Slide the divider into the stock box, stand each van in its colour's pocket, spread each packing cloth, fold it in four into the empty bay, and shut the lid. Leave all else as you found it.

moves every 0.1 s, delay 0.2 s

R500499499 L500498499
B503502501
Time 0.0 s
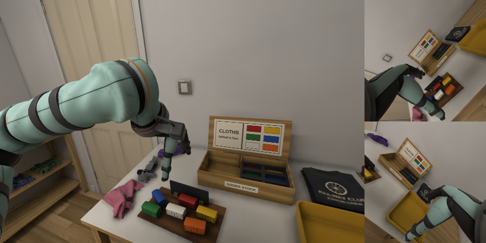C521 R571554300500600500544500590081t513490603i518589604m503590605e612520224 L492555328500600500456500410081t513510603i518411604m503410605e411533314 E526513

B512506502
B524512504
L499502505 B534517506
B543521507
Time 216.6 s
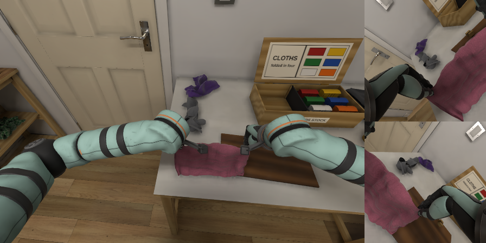C547 R548610326500600500502500600000t511534605i518542605m505542605e613579268 L496610329500600500490500401000t512469605i518459605m507458605e420584299 E505538

R498488498 L498488497
R499492498 L498492498
hold
R499498499
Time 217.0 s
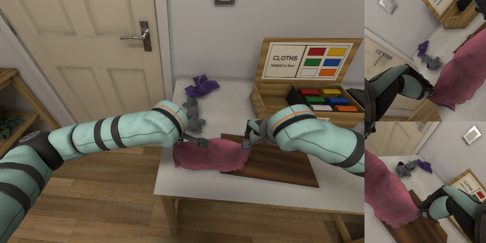C547 R547606326500600500502500600000t511534605i518542605m505542605e613576270 L495605329500600500490500401000t512469605i518459605m507458605e420580301 E505538

hold
hold
hold
hold
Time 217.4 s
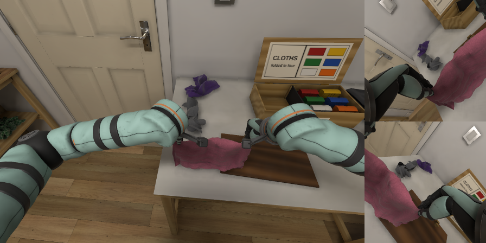C547 R547605325500600500502500600000t511534605i518542605m505542605e613576270 L495605329500600500490500401000t512469605i518459605m507458605e420580301 E505538

hold
hold
hold
hold
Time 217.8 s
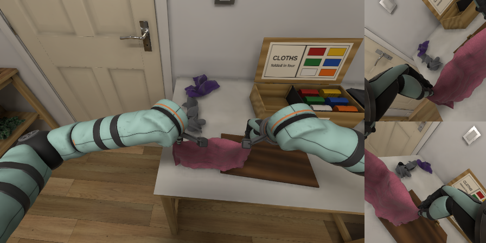C547 R547605325500600500502500600000t511534605i518542605m505542605e613576270 L495605329500600500490500401000t512469605i518459605m507458605e420580301 E505538

hold
hold
hold
hold
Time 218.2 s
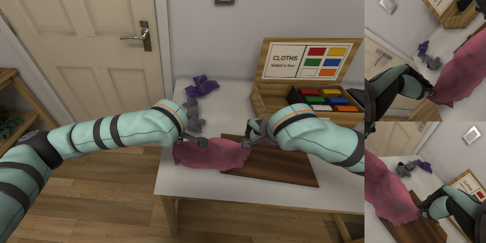C547 R547605325500600500502500600000t511534605i518542605m505542605e613576270 L495605329500600500490500401000t512469605i518459605m507458605e420580301 E505538

hold
hold
hold
hold
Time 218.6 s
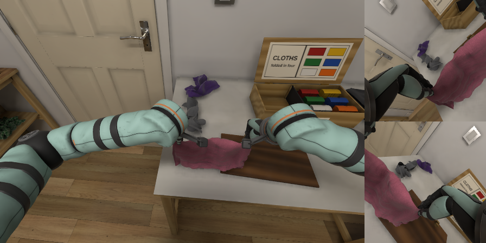C547 R547605325500600500502500600000t511534605i518542605m505542605e613576270 L495605329500600500490500401000t512469605i518459605m507458605e420580301 E505538

R498498496 L497498495
R495498492 L495498492
R492498487 L492499488
R490498483 L489500484
R489498481 L488499482
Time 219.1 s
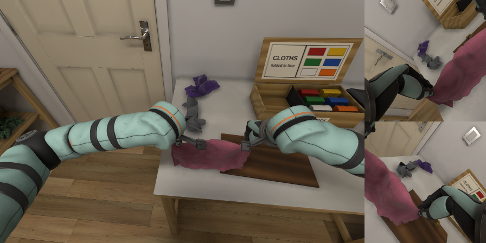C547 R546605323500600500502500600000t511534605i518542605m505542605e613575270 L494605326500600500490500401000t512469605i518459605m507458605e419580301 E505538

R489498481500501500500 L487499482
R489498481 L487499482
R489499482 L487500483
R491504490 L490505490
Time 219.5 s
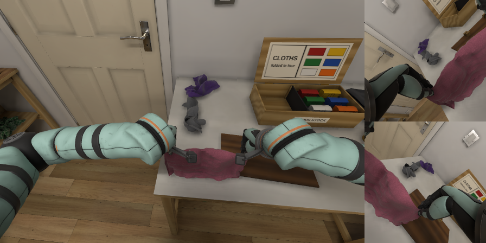C547 R541605314500600500503500600000t511534605i518542605m505542605e612575272 L488605318501600501490501401000t512469605i518459605m507458605e412579299 E505538

R493508500 L493509500
R497511509 L496511509499500501500
R500512514499500500500 L499511514
R502512516 L501511516499500500500e502513495
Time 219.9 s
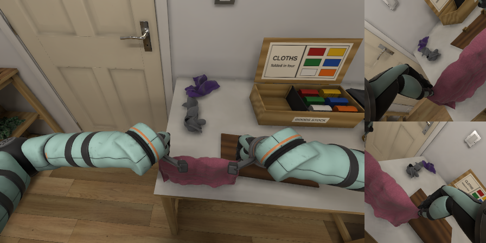C547 R538609314500600500503500600000t512534605i518542605m505542605e609578273 L485609318500600500490500401000t512469605i518459605m507458605e409581296 E505538

R502511516498500500500 L502512516498500500500
R501511516497500500500 L501512516497500500500
R501511517496500500500 L501511516496500500500
R501512516496500500500 L501512516496500500500
